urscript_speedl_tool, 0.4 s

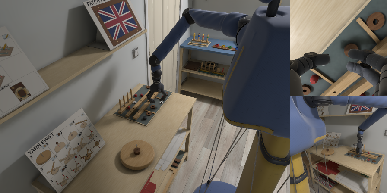R 54 1049 1411, 1 100 0, -98 1 -18, 35, tips 0 -29 158, 15 28 160, -15 28 160. Base. Camera 1112, -2 58 82, 100 4 0

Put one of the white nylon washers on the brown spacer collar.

speedl(in_tool([-0.082, -0.092, 0.023, -0.01, 0.02, 0.03]), a=5)
rq_move(195)
set_thumb([0.000, 0.000, 0.000])
set_index([0.000, 0.000, 0.000])
set_middle([0.000, 0.000, 0.000])
set_base([0.000, 0.000, 0.000])
